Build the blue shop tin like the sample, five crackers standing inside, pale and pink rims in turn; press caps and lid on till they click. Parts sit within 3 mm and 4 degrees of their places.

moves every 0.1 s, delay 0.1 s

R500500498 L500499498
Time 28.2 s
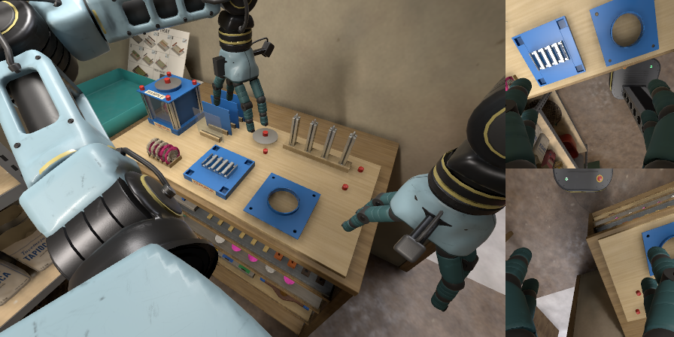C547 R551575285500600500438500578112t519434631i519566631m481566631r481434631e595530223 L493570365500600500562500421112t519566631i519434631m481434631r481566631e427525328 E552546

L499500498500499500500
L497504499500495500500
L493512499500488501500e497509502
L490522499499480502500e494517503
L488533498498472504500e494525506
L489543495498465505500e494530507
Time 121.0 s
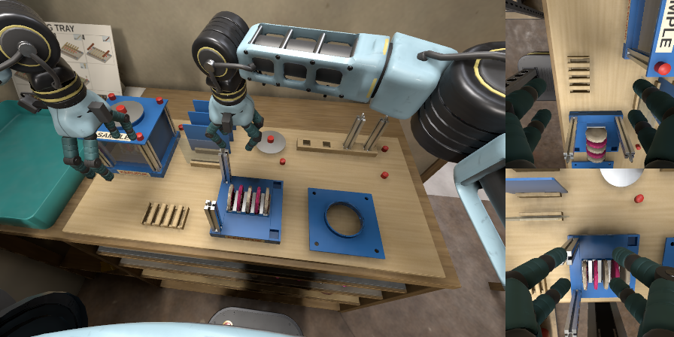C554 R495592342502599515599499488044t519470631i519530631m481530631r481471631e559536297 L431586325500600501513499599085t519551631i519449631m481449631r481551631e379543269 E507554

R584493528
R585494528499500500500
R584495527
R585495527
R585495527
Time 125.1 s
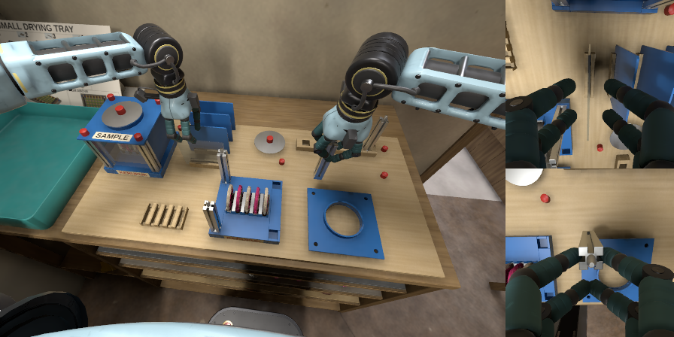C554 R543597332502599515599499488015t519485630i519517631m481505627r481494627e604538280 L459606358501600505511495599027t519522631i519478631m481478631r481522631e405539301 E507554

R441498430
R443499432t500516494i500474488m500487493r500513493
R448501437 L500499499
R461509451t500515494i500475488
R474516468i500476489m500489494r500511494
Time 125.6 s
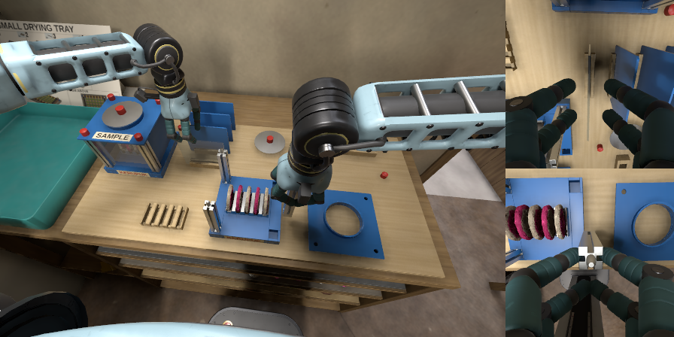C554 R519596305502599514599499488015t519485631i519517631m481505627r481494627e593534287 L459606358501600505511495599027t519522631i519478631m481478631r481522631e405539301 E507554

R487515483t500513495i500478490m500491495r500510495
R495509492i500479491m500491496r500509496
Rt500512495m500492496r500508496
Ri500480491
Rm500492496r500508496
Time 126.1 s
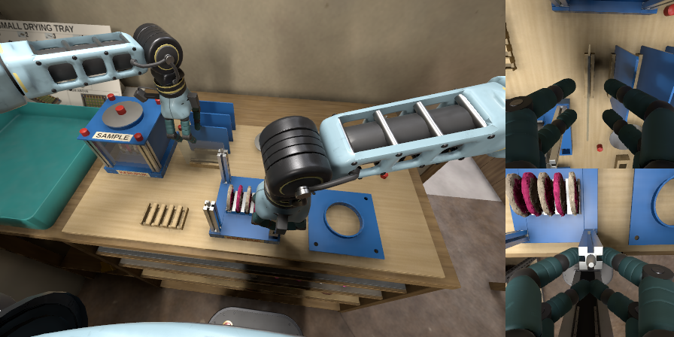C554 R513601297502599514599500488016t519485631i519517631m481506627r481494627e587535291 L459606358501600505511494599027t519522631i519478631m481478631r481522631e405539301 E507554

Rt500512496
hold
R501500499i500480492
R500505499501500499500t500512496i500481492m500493497r500507497
R500511499t500511496i500482493m500494498r500506498
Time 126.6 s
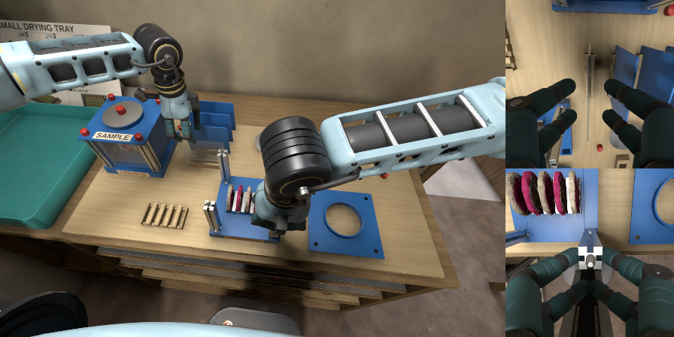C554 R513601297502599513599500488016t519485631i519517631m481506627r481494627e587535291 L459606358501600505511494599027t519522631i519478631m481478631r481522631e405539301 E507554

R500515499t500510496i500483493m500495498r500505498
R500516499501500499500t500509497i500485494m500496498r500504498
R501516499t500508497i500486495m500498499r500502499
R501515499t500507497i500487495m500499499r500501499
R501510499t500507498i500488496r500501500
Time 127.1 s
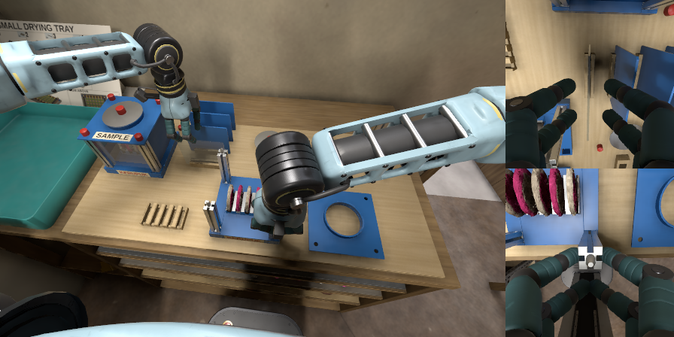C554 R512607297503599514599498488016t519485631i519517631m481506628r481493628e586538292 L459606358501600505511494599027t519522631i519478631m481478631r481522631e405539301 E507554

hold
Rt500510497i500483494m500495498r500505498
Rt500510496i500483493m500494497r500506497
Ri500484494m500495498r500505498
Rt500508497i500485494m500497498r500503498
Rt500504499i500492497m500499499r500502499
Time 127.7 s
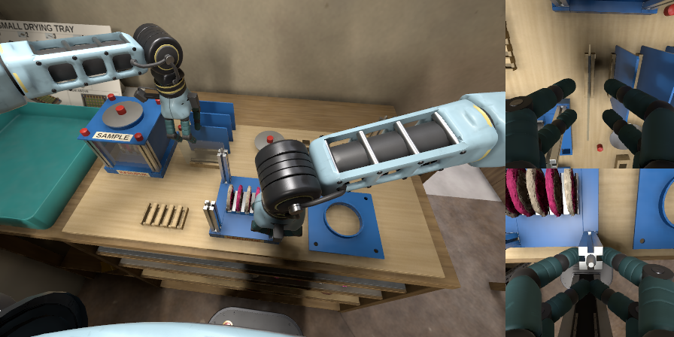C554 R512609297503599515599498488016t519485631i519517631m481506627r481493628e585539292 L459606359501600505511494599027t519522631i519478631m481478631r481522631e405539301 E507554

Rt500500501i500499500m500500501r500501500
Rt500498500i500502500m500502500r500498500
Rt500496500i500504500m500504500r500496500
Rt500490499i500510499m500513501r500487501
Rt500487500i500514500m500518503r500481503
Ri500509500m500517503r500483503
Rt500495500i500504500r500488502
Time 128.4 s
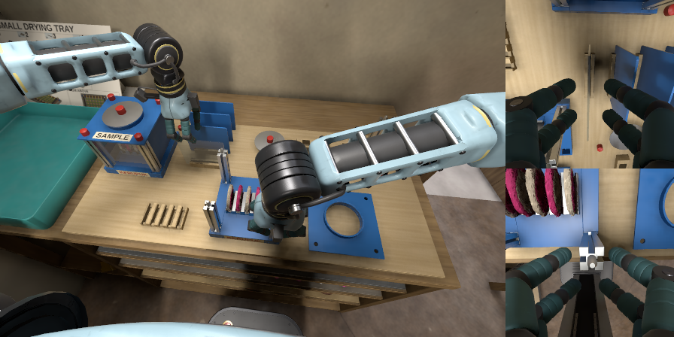C554 R512609297503599515599498488040t519472631i519529631m481521630r481479630e585539292 L459606358501600505511494599027t519522631i519478631m481478631r481522631e405539301 E507554

Rt500499500m500507501
hold
R501498499
R501496499r500499500
R501489499
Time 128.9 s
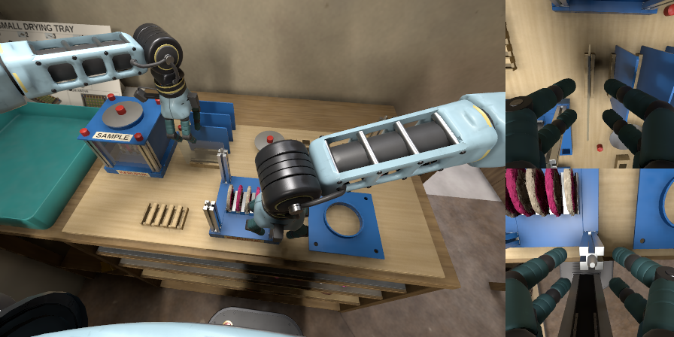C554 R513609297503599515599498488044t519470631i519530631m481529631r481471631e585539292 L459606358501600505511494599027t519522631i519478631m481478631r481522631e405539301 E507554

R500479499
R504465502
R510451507
R522447518
R537452532e535484477
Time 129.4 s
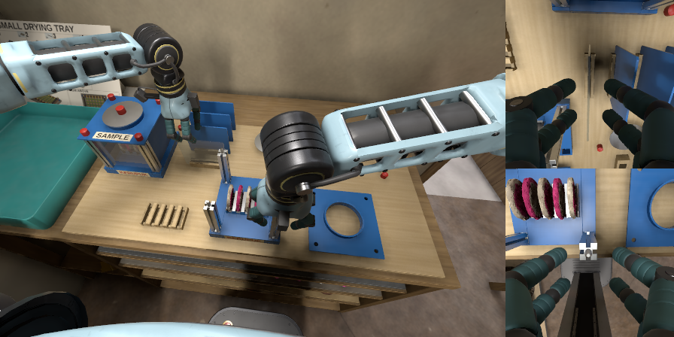C554 R514597299503599515599499488044t519470631i519530631m481530631r481470631e588535291 L459606358501600505511494599027t519522631i519478631m481478631r481522631e405539301 E507554

R551466544
R560481552
R565493555500500500500
R566499556500500500500
R566501557500500500500
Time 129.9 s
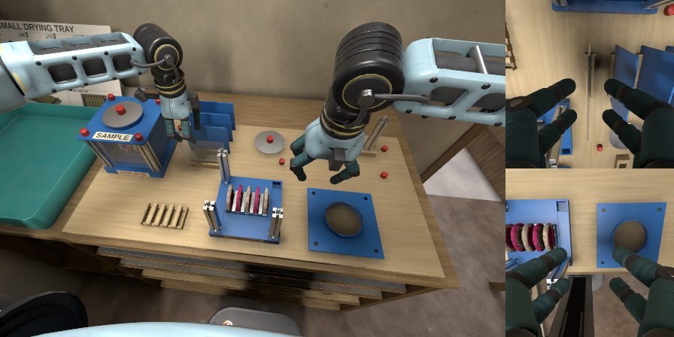C554 R534586317502599514599499488044t519470631i519530631m481530631r481470631e602533281 L459606359501600506511494599027t519522631i519478631m481478631r481522631e405539301 E507554

R566501557
R566501557
R566501557
R566501557501500500500e499504502
R566502557
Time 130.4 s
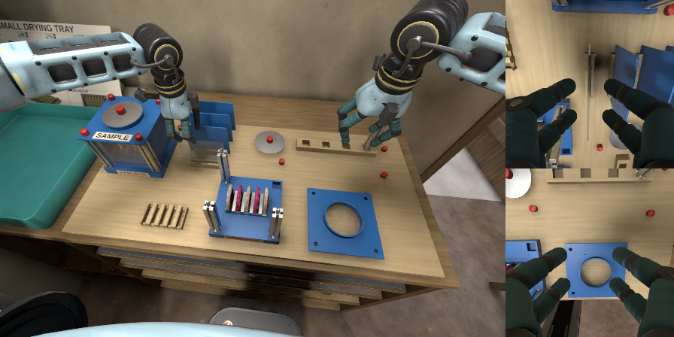C554 R561586341502599513599500488044t519470631i519530631m481530631r481470631e610537275 L459606358501600506511494599027t519522631i519478631m481478631r481522631e405539301 E507554

R565507556
R563516555501500499500
R556529548
R546542538
R532548526
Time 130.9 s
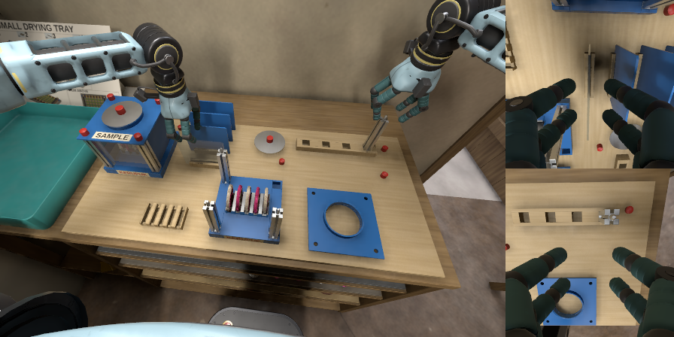C554 R585592363500599513599501488044t519470631i519530631m481530631r481470631e605540280 L459605358501600506511494599027t519522631i519478631m481478631r481522631e405539301 E507554

R520547515
R510540507
R504532503
R501522500
hold
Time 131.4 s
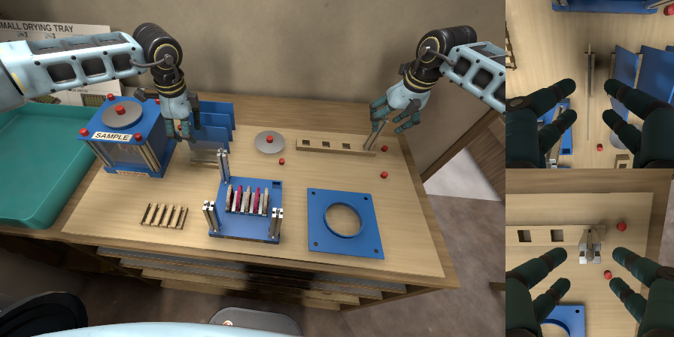C554 R592608368501599513599500488044t519470631i519530631m481530631r481470631e600548284 L459605358501600506511494599027t519522631i519478631m481478631r481522631e405539301 E507554

R500505499
hold
hold
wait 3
R499499498
R498499498
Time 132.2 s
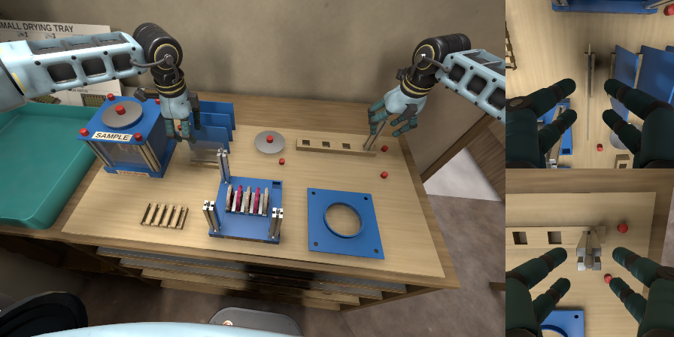C554 R593611369502599514599500488044t519470631i519530631m481530631r481470631e600549285 L459605358501600505511494599027t519522631i519478631m481478631r481522631e405539301 E507554

hold
R499499498
hold
hold
R500499498t500512500i500488500m500488500r500512500
R501499497500499500500
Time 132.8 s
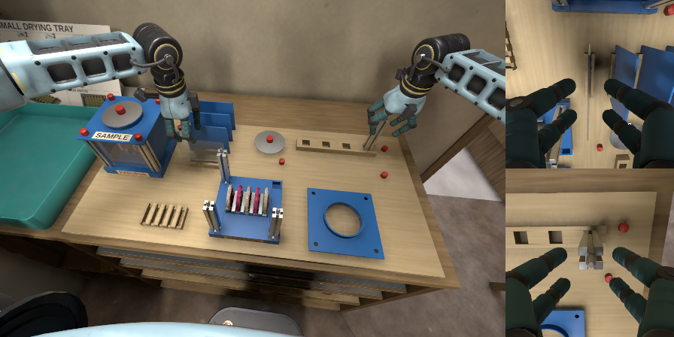C554 R592610368502599514599500488043t519470631i519530631m481529631r481471631e600549284 L459605358501600506511494599027t519522631i519478631m481478631r481522631e405539301 E507554

Rt500512500i500488500m500487500r500512500
Rt500503499i500496499m500495499r500505499
Rt500510497i500486496m500485495r500515495
Rt500517493i500475489m500476488r500524488
Rt500518492i500474487m500476487r500524487
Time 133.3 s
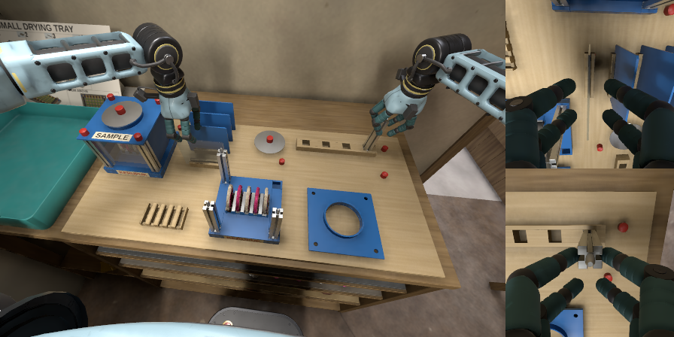C554 R592610368502599514599500489017t519484630i519517631m481511629r481489629e601549284 L459605358501600505511494599027t519522631i519478631m481478631r481522631e405539301 E507554

R499497499t500518492i500473487m500483491r500517491
R499489498t500518492i500472486
R498478498m500483491r500517491
R490465494t500518492i500471485m500483490
R478458488t500519492m500482490r500518490
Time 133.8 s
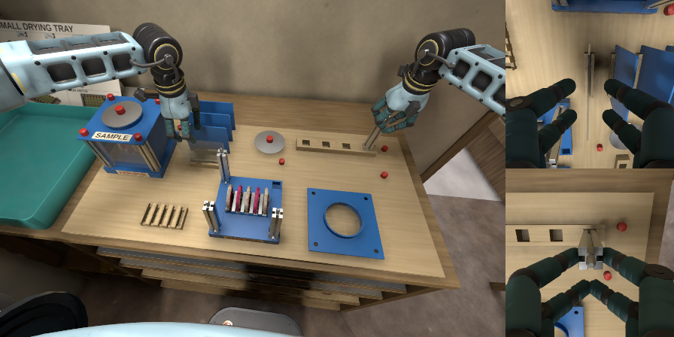C555 R592607368502599514599500489015t519485630i519517630m481505627r481495627e601548284 L459605358501600505511494599027t519522631i519478631m481478631r481522631e405539301 E507554

R459466479t500520491i500470484m500481489r500519489
R443479471
R432491466e503490496
R427496464
R426498463t500518492i500471485m500482490r500517490
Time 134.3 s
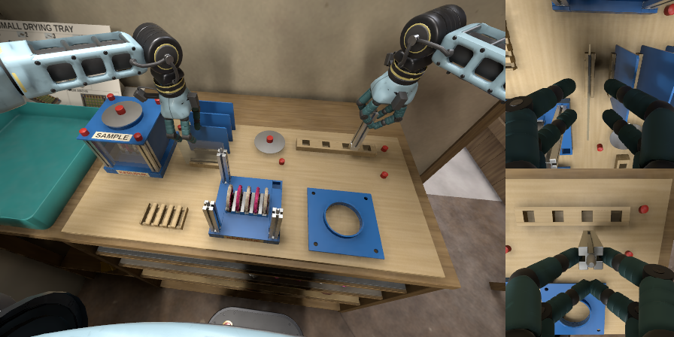C554 R573597359502599514599499489015t519485630i519517630m481505627r481495627e604542281 L459605358501600505511495599027t519522631i519478631m481478631r481522631e405539301 E507554

R426498462
R426498462
R426498462
R426498463500501501500
R426499463t500517493i500472486m500484490r500516491
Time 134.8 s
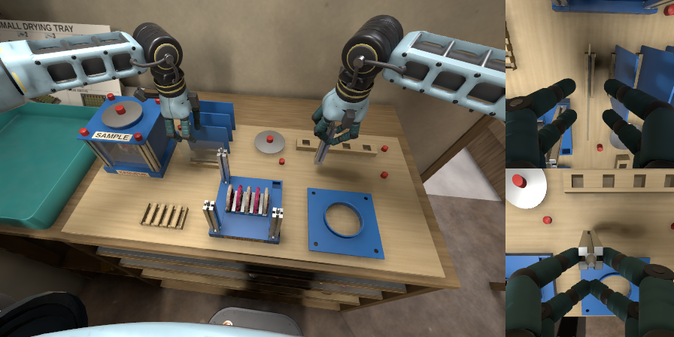C554 R544596345502599514599499489015t519485630i519517630m481505627r481495627e600540284 L459605358501600505511495599027t519522631i519478631m481478631r481522631e405539301 E507554

R430500465
R438503468e466496517
R455509476
R472515485
R488514492i500473487m500485491r500515491
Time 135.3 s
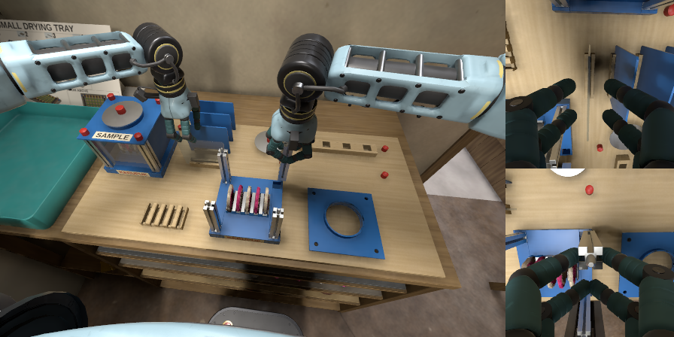C554 R519598333502599514599500488015t519485630i519517630m481505627r481495627e588538291 L459605358501600505511494599027t519522631i519478631m481478631r481522631e405539301 E507554

hold
Rt500516493r500515492
Ri500474487
Rm500486492
hold
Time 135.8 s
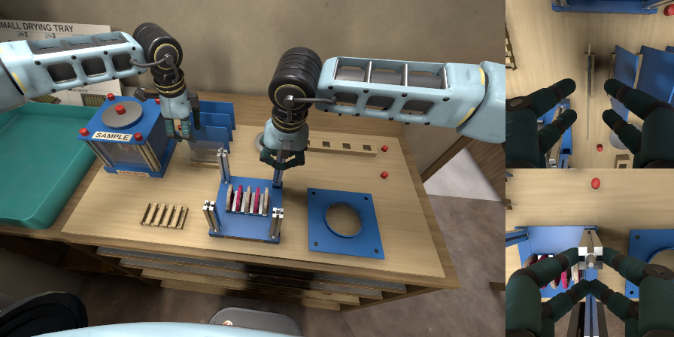C554 R517601332501599514599500488015t519485630i519517630m481505627r481494627e585539292 L459605358501600505511494599027t519522631i519478631m481478631r481522631e405539301 E507554

hold
hold
R502499499
hold
hold
R501499499
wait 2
R500505500500500499500
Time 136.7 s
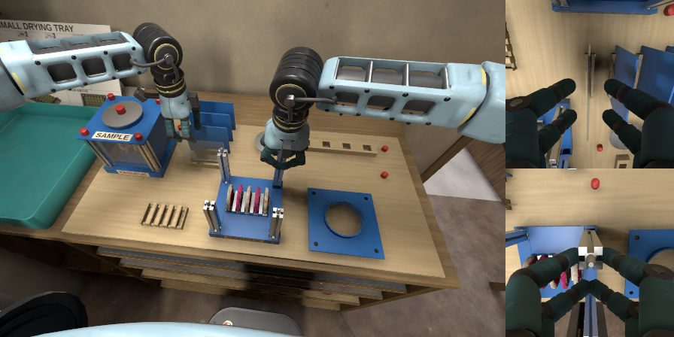C554 R517601332501599514599500488015t519485630i519517630m481505627r481494627e586539292 L459605358501600505511494599027t519522631i519478631m481478631r481522631e405539301 E507554

R499511500
R499515500500501498500
R500516499
R500515498500500500500
R501514498
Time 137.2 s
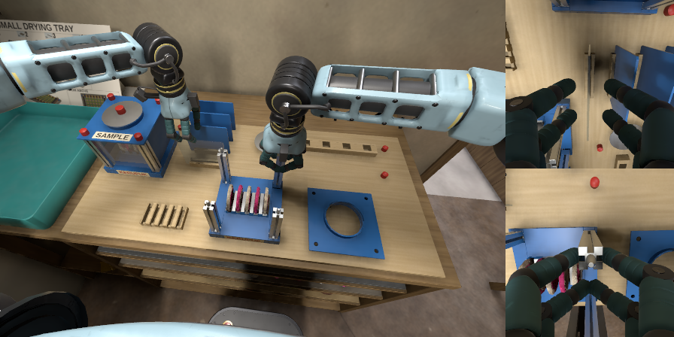C554 R517605333503599514599498487015t519485630i519517630m481505627r481494627e584541293 L459605358501600505511494599027t519522631i519478631m481478631r481522631e405539301 E507554

R501510498
R501505499
hold
hold
hold
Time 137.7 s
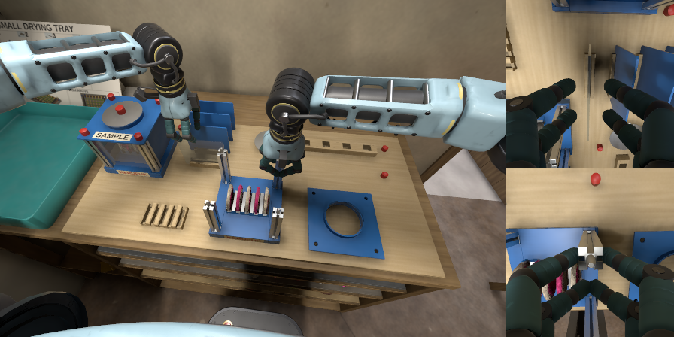C554 R517609333503599514599499488015t519485630i519517630m481505627r481494627e584543293 L459605358501600506511494599027t519522631i519478631m481478631r481522631e405539301 E507554

Rt500512496i500479491m500489494r500511494 L500507499501501500500t500494500i500505500m500505500r500495500
Rt500504499i500493498m500496498r500504498 L500515499
R501500499t500499500i500501500m500501500r500499500 L500522499t500494500i500505500r500495500
R501499499t500497500i500503500m500503500r500497500 L500524499t500494500i500505500m500505500r500495500
Rt500495500i500505500m500505500r500495500 L501520500t500494500i500505500m500505500r500495500
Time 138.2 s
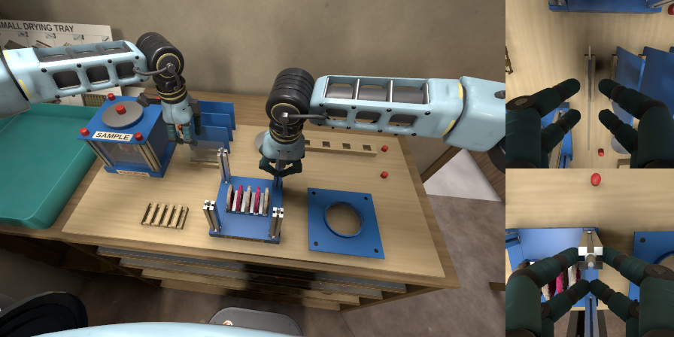C554 R517609333503599514599499488019t519483631i519518631m481507628r481493628e584543293 L459610359501600506512494599016t519515631i519483631m481483631r481517631e405540301 E507554

R501498499t500482500i500517500m500521502r500479502 L501514500t500494500i500505500m500505500r500495500
R500497498t500472500i500528500m500534503r500466503 L501507499t500494500i500505500m500505500r500495500
R500495498t500466500i500535500m500542503r500458503 Lt500494500i500505500m500505500r500495500
R500487498t500471500i500532500m500539501r500461501 Li500505500m500505500r500495500
R502477498500502500500t500481500m500527500 Lt500499500i500501500m500505500r500495500
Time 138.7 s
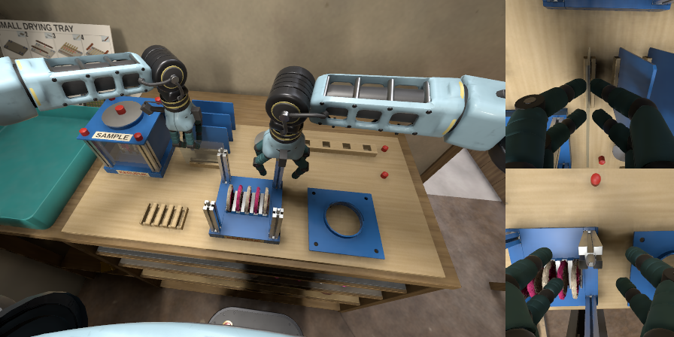C554 R517608333503599513599499488083t519450631i519549632m481544632r481456632e584543293 L459615359501600506512494599001t519507632i519490631m481490631r481510631e405542302 E507554

R508463496499508500500i500510499r500486499 Lm500499500r500495500
R515456492499516500500m500506499 Lt500490495i500512494m500511495r500490495
R525464487498526500500 Lt500483491i500524487m500522487r500480488
R534479483497534501500 L500498499t500478487i500532480m500531480r500473481
R540493480496540502500 L501488498r500474482
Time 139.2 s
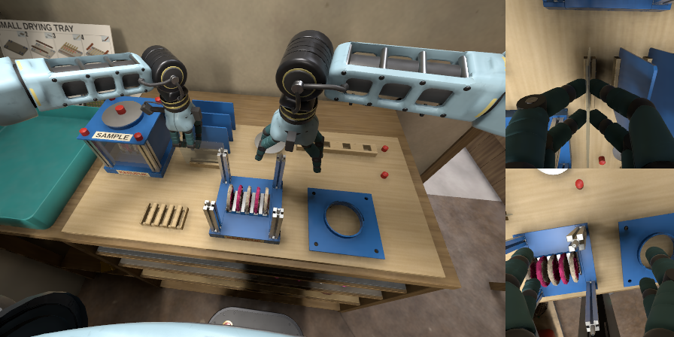C554 R523594329505599511593499464112t519436631i519564631m481564631r481436631e590536290 L459615359501600506512494599000t519505631i519492631m481492630r481505630e406543302 E507554

R542500479496543502500 L501474497t500480488i500530481
R543503478497544502500e533499479 L501455496m500529482e498481496
R543504478497544502500 L500439495
R543505478497544502500 L500426493
R542507478498543503500 L502418490
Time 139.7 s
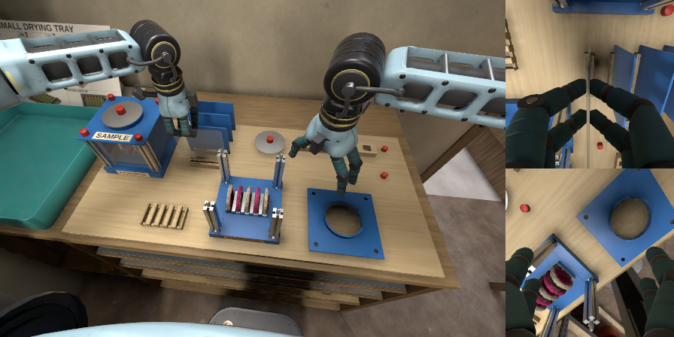C554 R538595322506600504562500422112t519436631i519564631m481564631r481436631e601537283 L458601358501600507512493599000t519505631i519492631m481492630r481505630e404538300 E507554

R542515478498543503500 L505416485
R542525479499542503500 L511417477499500501500
R538542480499539503500 L518424465e507470493
R533557482499534503500 L526433454498501501500e508470492
R524566486500525502500 L533446442497501500500
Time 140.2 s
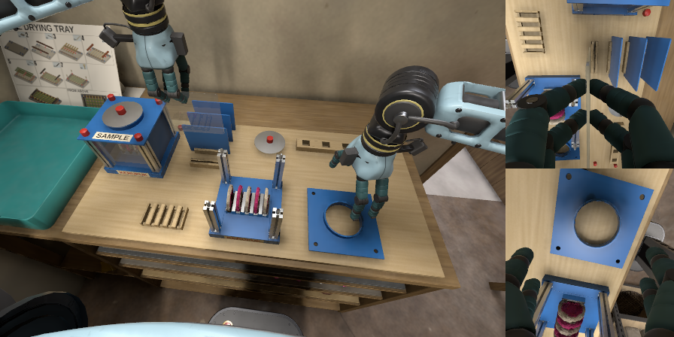C554 R555604314502600500508500400112t519436631i519564631m481564631r481436631e614541270 L462569350501600507511493599000t519505631i519492631m481492630r481505630e404527297 E507554

R516566490500516501500 L538459435
R508556494500508500500e501517500 L542473430496500500500
R503542497500504500500 L544484427
R501525498 L544500427496500500500
L542515430e517487504
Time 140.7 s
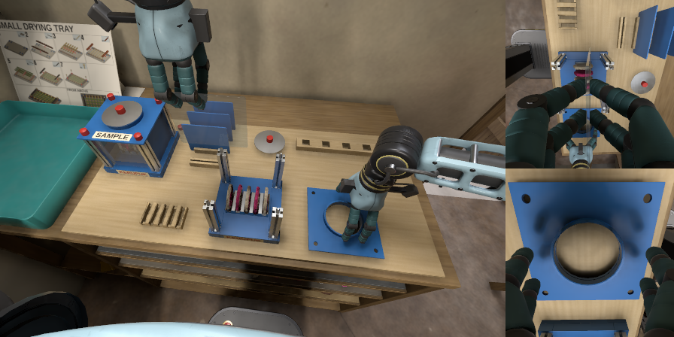C554 R560627312500600499489499401112t519436631i519564631m481564631r481436631e618549266 L478554324500600504512496599000t519504631i519492631m481492630r481505630e407517295 E507554

L534536443496500499500e515495507
L525549458497500499500
L514551475
L506543487
L502527494
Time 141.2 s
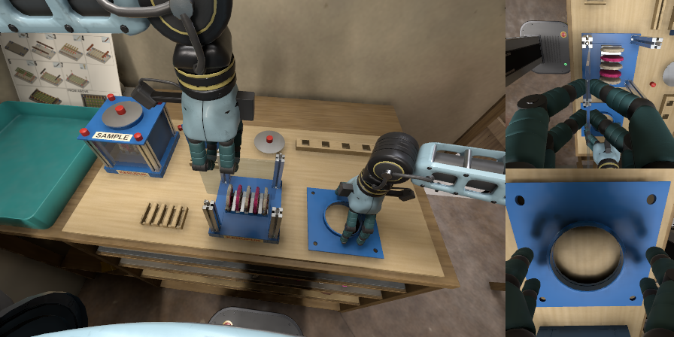C554 R560629312500600500488500401112t519436631i519564631m481564631r481436631e617551267 L489570306500600501512499599000t519504631i519492631m481492630r481505630e413515297 E507554

L500514497
hold
hold
hold
hold
hold
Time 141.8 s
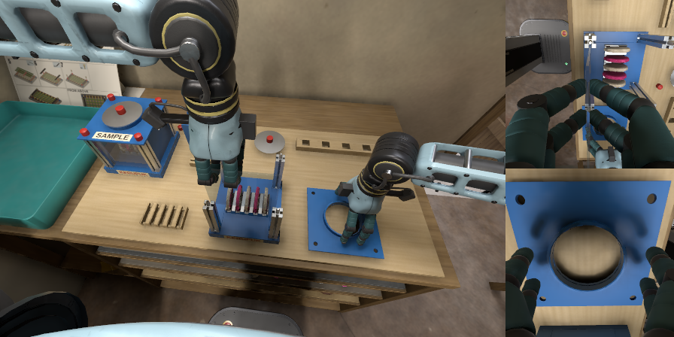C554 R560629312500600500489500401112t519436631i519564631m481564631r481436631e617550267 L490575305501600500512500599000t519504631i519492631m481492630r481505630e413518299 E507554

hold
R498500499 L498500499
hold
hold
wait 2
L499505499498501500500
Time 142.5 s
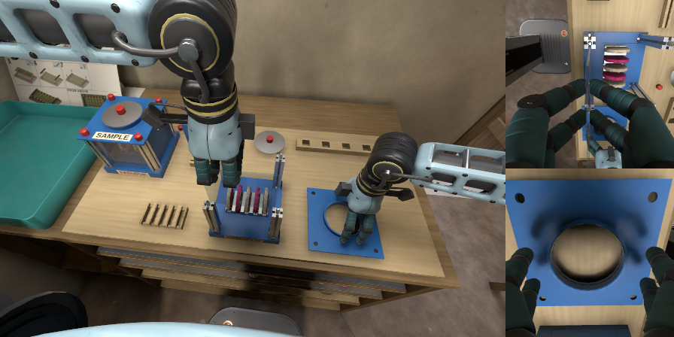C554 R560629312500600500489500401112t519436631i519564631m481564631r481436631e617551267 L489575305501600500512500599000t519504631i519492631m481492630r481505630e413518299 E507554

L499512500497501500500
L499519500t500481489i500530480m500529481r500475483
L499523500
L499531499
L500539499
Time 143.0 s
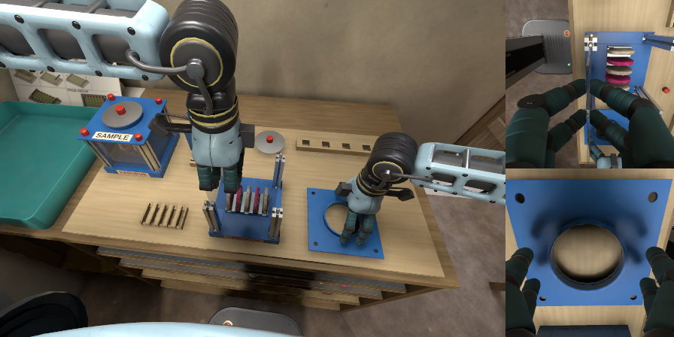C554 R560629312500600500489500401112t519436631i519564631m481564631r481436631e617551267 L489581305501600498513502599000t519505631i519492631m481492630r481505630e413520300 E507554

L500545498
L500548499500500499500
L499548499e506518509
L499546499e505516508
L499538499
